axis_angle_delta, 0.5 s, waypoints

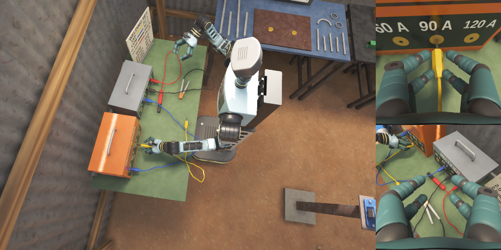R 386 -206 1156, 51 61 -60, 77 -64 0, 40, tips 19 -28 131, 19 28 131, -19 28 131, -19 -28 131. L 510 297 880, 79 -5 -62, -7 -100 0, 23, tips 19 19 131, 19 -20 131, -19 -14 130, -19 14 130. Base. Camera 278 550 2204, 0 -31 -95, -99 -14 5

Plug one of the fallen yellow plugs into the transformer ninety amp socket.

right position: 0.0 0.0 0.0; gripper: 4.0; thumb: 0.0 0.0 0.0; index: 0.0 0.0 0.0; middle: 0.0 0.0 0.0; ring: 0.0 0.0 0.0
left position: 0.8 0.0 0.0; rotation: -0.12 0.54 0.83 0.9; gripper: 2.3; thumb: 0.0 0.1 0.0; index: 0.0 0.0 0.0; middle: 0.0 2.2 -1.2; ring: 0.0 -2.2 -1.1
base: 0.0 0.0 0.0
